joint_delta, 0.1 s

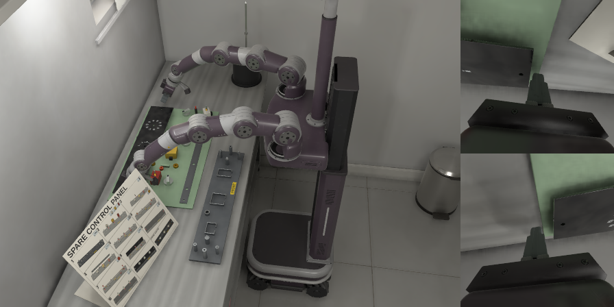R joints 14 80 3 43 14 28 -25, 707 -327 869, 46 0 -89, 0 100 0, 0. L joints 12 76 7 45 4 23 -17, 707 317 866, 47 7 -88, 0 100 8, 0. Torso joints 761. Base. Camera 27 1499 2309, 13 -71 -69, -99 -16 -3

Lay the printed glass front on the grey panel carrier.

R498525499483502492500500 L498515503492533493479500 B500500500
